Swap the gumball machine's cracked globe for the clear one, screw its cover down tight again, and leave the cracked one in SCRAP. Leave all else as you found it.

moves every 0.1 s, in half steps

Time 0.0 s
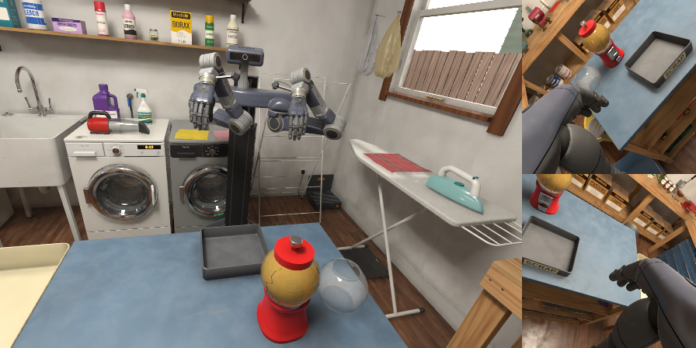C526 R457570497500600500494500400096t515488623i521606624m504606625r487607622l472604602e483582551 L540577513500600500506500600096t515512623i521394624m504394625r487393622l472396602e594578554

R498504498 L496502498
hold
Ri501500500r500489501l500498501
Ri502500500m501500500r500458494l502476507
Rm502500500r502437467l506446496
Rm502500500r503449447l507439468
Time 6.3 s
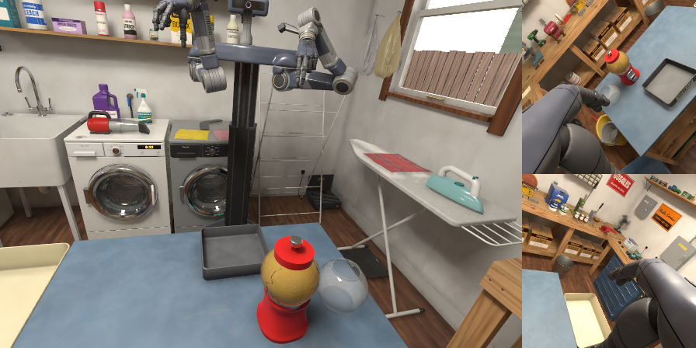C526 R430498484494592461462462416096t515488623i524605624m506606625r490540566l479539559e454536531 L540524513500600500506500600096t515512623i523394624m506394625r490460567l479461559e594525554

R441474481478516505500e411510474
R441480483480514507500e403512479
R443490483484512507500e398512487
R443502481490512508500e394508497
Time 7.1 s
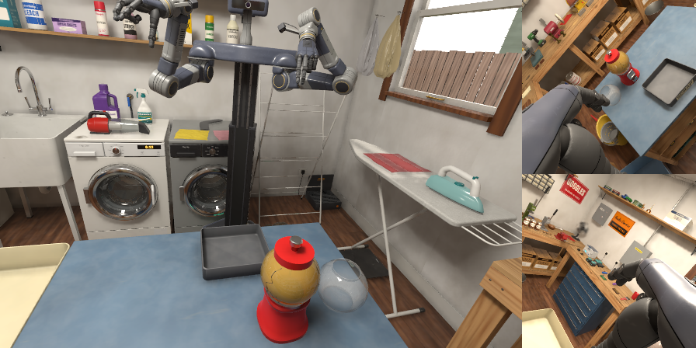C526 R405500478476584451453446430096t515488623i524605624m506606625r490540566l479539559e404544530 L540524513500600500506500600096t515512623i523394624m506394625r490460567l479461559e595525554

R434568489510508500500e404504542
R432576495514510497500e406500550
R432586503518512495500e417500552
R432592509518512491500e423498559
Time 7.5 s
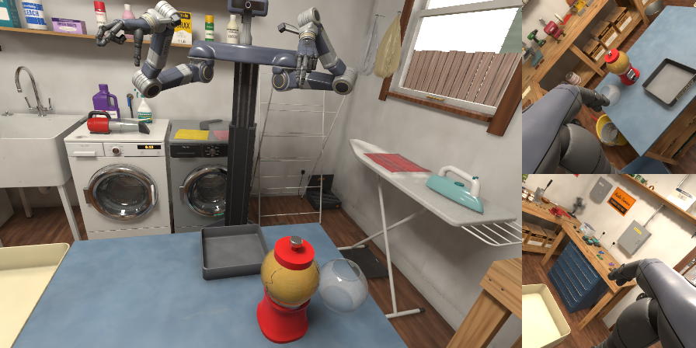C526 R391517478474589463446455429096t515488623i524605624m506606625r490540566l479539559e382548542 L540524513500600500506500600096t515512623i523394624m506394625r490460567l479461559e595526554

R431596517519512487500e431502563
R433598525521514485500e441500561
R439596529521514485500e449498560
R442592533521516483500e455496560
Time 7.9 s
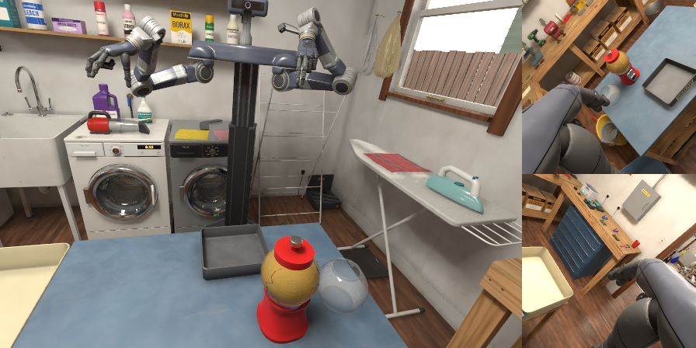C526 R377539485481596479434472430096t515488623i524605624m506606625r490540566l479539559e367550558 L540524513500600500506500600096t515512623i523394624m506394625r490460567l479461559e595526554

R448586538519516483500e463496556
R456580540517514483500e470496553
R462570538515514483500e476498547
R468560535515514485500e480498541
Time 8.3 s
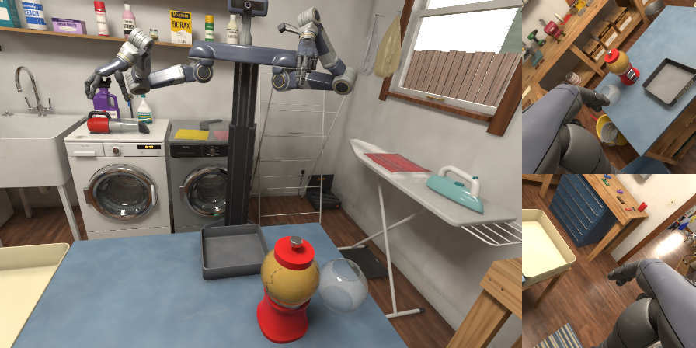C526 R369555495493599493424490436096t515488623i524605624m506606625r490540566l479539559e360552571 L540524513500600500506500600096t515512623i523394624m506394625r490460567l479461559e595526554

R475552531513510489500e484496535
R481542525508508490500e489496528
R485530517506508492500e493498518
R490520510504504494500e496494510
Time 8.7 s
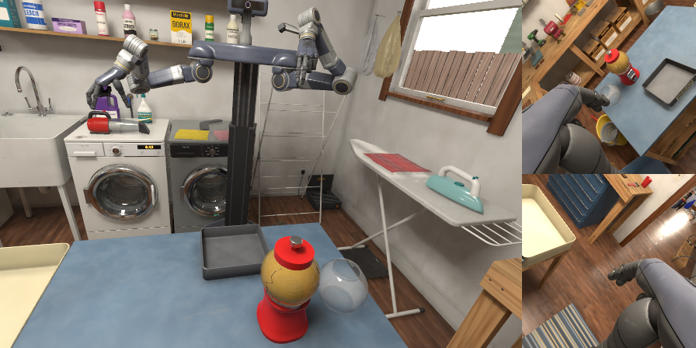C526 R365563501499600499420499440096t515488623i524605624m506606625r490540566l479539559e358552578 L540524513500600500506500600096t515512623i523394624m506394625r490460567l479461559e595526554

R494512502
hold
hold
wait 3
R494506496
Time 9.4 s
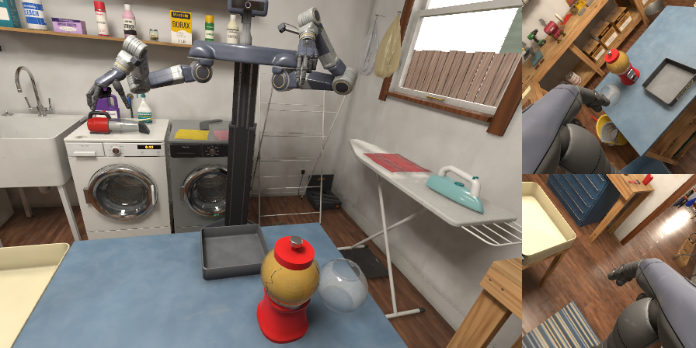C526 R365563501500600500420500440096t515488623i524605624m506606625r490540566l479539559e357552579 L540524513500600500506500600096t515512623i523394624m506394625r490460567l479461559e595526554

hold
hold
R496504496
hold
hold
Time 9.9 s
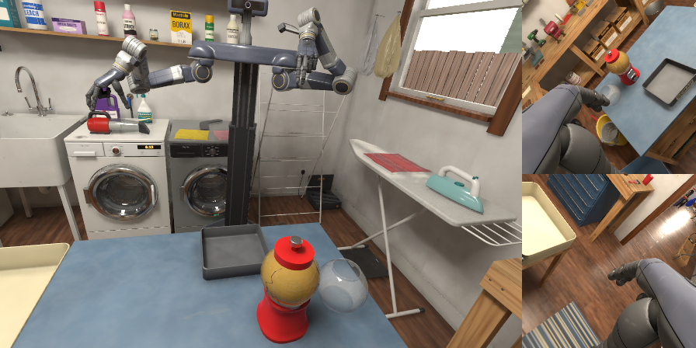C526 R365564501500600500420500440096t515488623i524605624m506606625r490540566l479539559e357553579 L540524513500600500506500600096t515512623i523394624m506394625r490460567l479461559e595526554

B502499503
B506498510
B511496520
B517495530
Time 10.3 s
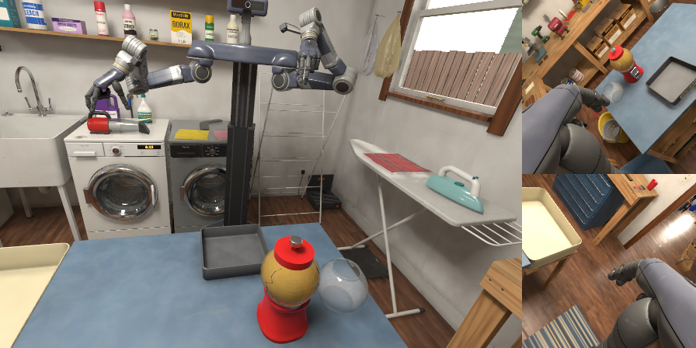C526 R369563494500600499422499437096t515488623i524605624m506606625r490540566l479539559e358553572 L543524513500600499502501600096t515512623i523394624m506394625r490460567l479461559e595526556

B522493539
B527491547
B531490554
B535490561
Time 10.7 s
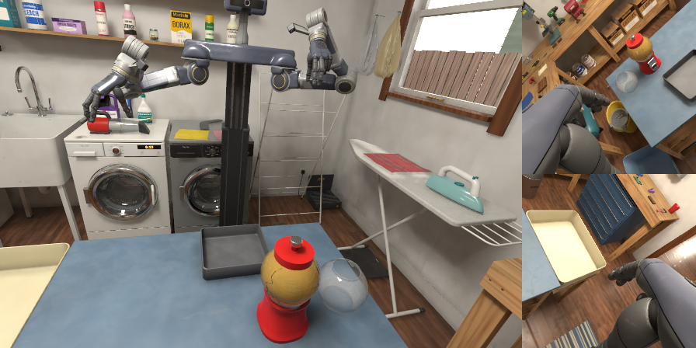C526 R384564465500600500433500426096t515488623i524605624m506606625r490540566l479539559e361553544 L554524510500600500487500599096t515512623i523394624m506394625r490460567l479461559e599526561

B538489567
B541486572
B543487575
B544488577
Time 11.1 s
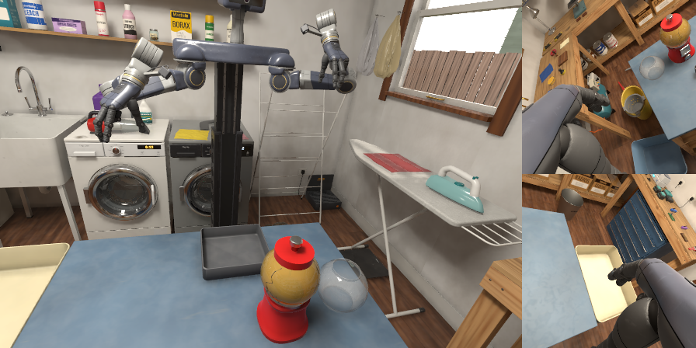C526 R415564427500600500451500413096t515488623i524605624m506606625r490540566l479539559e374552502 L570524510500600500465500594096t515512623i523394624m506394625r490460567l479461559e603527572

B544488578
B545488578
B545488578
B544487576
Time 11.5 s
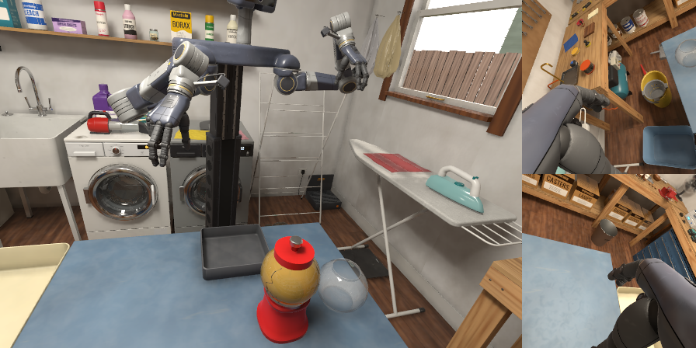C526 R460564398499600500474500403096t515488623i524605624m506606625r490540566l479539559e399552461 L591525516499600500443500582096t515512623i523394624m506394625r490460567l479461559e605527584

B541488572
B538489568
B536490563
B532490557
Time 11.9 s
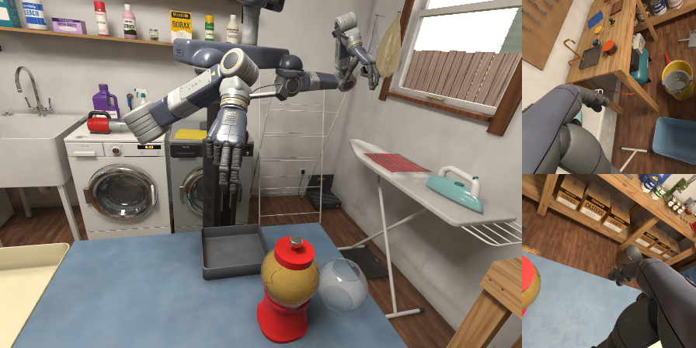C526 R497565380500600500494500400096t515488623i524605624m506606625r490540566l479539559e427553430 L601524521501600501427500569096t515512623i523394624m506394625r490460567l479461559e603526595

B528492549
B523494541
B519495533
B514495524
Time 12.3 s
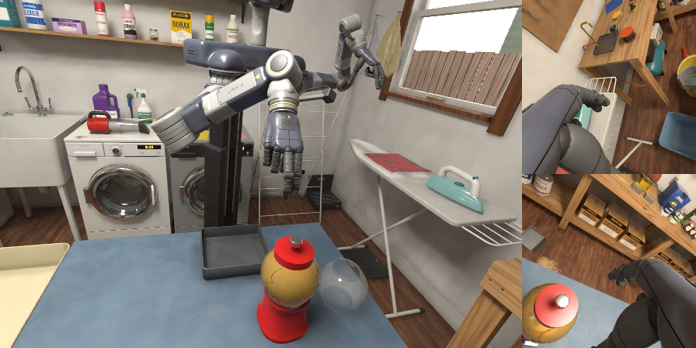C526 R521564376500600500505500400096t515488623i524605624m506606625r490540566l479539559e448552415 L609525529500600500420500560096t515512623i523394624m506394625r490460567l479461559e601526601

B508496514
hold
hold
hold
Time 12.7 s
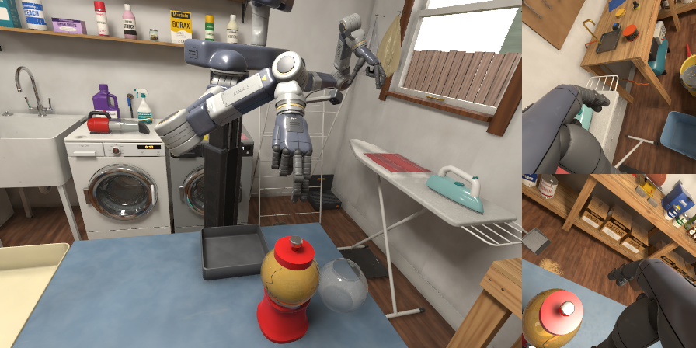C526 R525564375500600500507500400096t515488623i524605624m506606625r490540566l479539559e452552412 L609524530500600500419500558096t515512623i523394624m506394625r490460567l479461559e601526602

hold
hold
hold
hold
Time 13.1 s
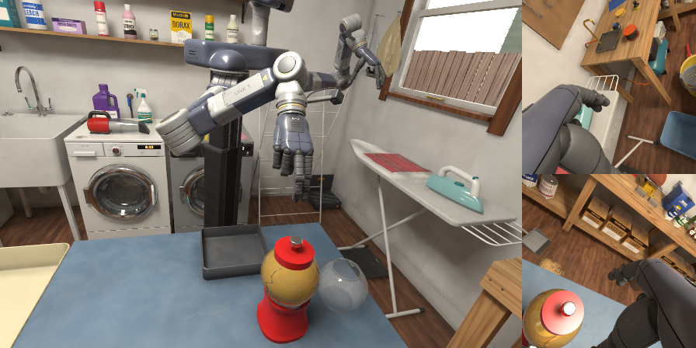C526 R526564375500600500508500400096t515488623i524605624m506606625r490540566l479539559e452552412 L610524529500600500419500558096t515512623i523394624m506394625r490460567l479461559e601526602

hold
hold
hold
R499506503500508500500t500505501i500492501m500495500e525482488 L485516486500506500500e507500489
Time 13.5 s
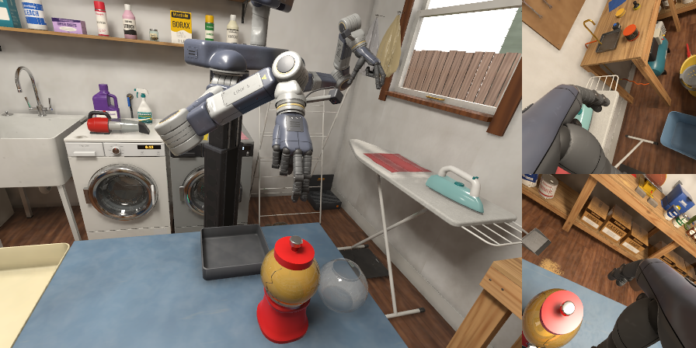C526 R525564375500600500507500400096t515488623i524605624m506606625r490540566l479539559e452552412 L609525529500600500419500559096t515512623i523394624m506394625r490460567l479461559e601526602

R502512499500520500500t500512501i500485501m500488500e526468485 L472530463500514500500e507496484
R501518497500530500500i500486501m500488500e532460484 L456544440500522500500e519506464
R502524496500538500500t500513500i500489500m500488500e540454482 L444554422500528500500e527508446
R501526495500542500500t500513500i500489500m500488500e549452481 L439560413498530501500e528512440
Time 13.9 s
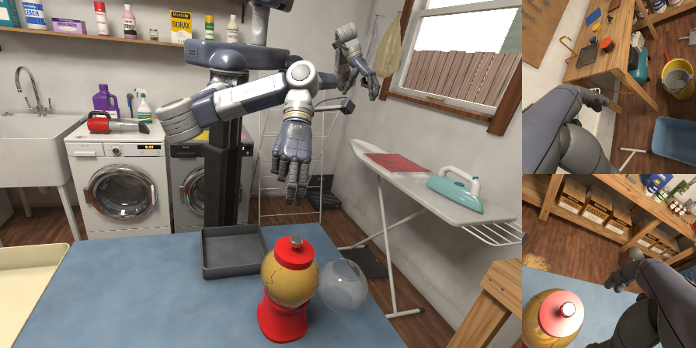C526 R526568374499600500482499402072t515503624i524588626m506591625r490540566l479539559e453545410 L600535514501600501431500572096t515512623i523394624m506394625r490460567l479461559e603526598

R501524495500544500500t500513500i500491500m500488500e555454483 L438560411498530501500e526506437
R502524496500544500500t500506500i500496500m500495500e560458484 L437560414498532501500e526512428
R502524496500542500500t500504500i500498500m500495500e564460487 L437560414497532499500e526522421
R502524496499542498500t500504500i500497500m500498500r500500499e567464489 L437562414497532499500e522530409
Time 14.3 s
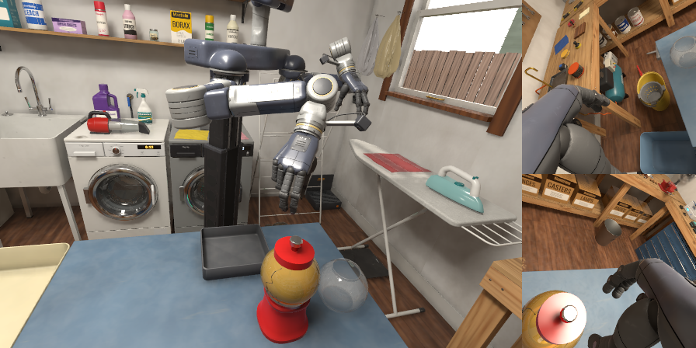C526 R527574372499600500451499413054t515512624i524581626m506582625r490540566l479539559e459535408 L587549494501600501450500587096t515512623i523394624m506394625r490460567l479461559e608526584

R502524496499544498500t500502500i500499500m500497500e570470490 L436562412498532501500e517540405
R502526496502544499500t500506499i500496499m500497499e577472493 L438560411498530501500e513552398
R502524496502542499500t500499500i500501500m500499500e576474496 L439560413498530501500e503550404
R501524497500542500500e580480498 L439562413498532501500e493546412
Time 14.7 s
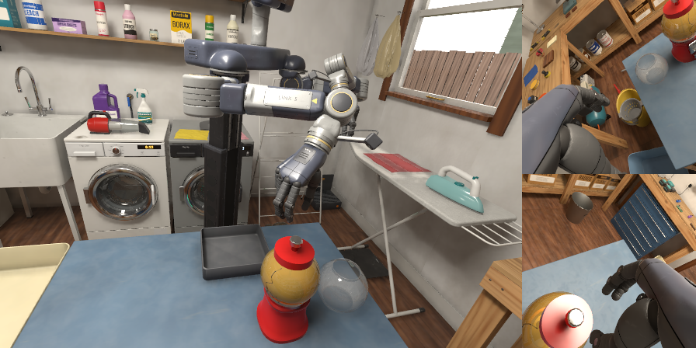C526 R528579370499600500425500434049t515516624i524579625m506580625r490540566l479539559e467528407 L574563475500600501472499596096t515512623i523394624m506394625r490460567l479461559e610533563

R502524499500542500500e581484500 L439562413497532499500e490542414
R502524499500542500500e584490503 L439562413497530499500e482540416
R502524499500544500500e584496505 L439562413500530500500e479542418
R502526499499544498500e589498507 L439564413498530501500e472544422
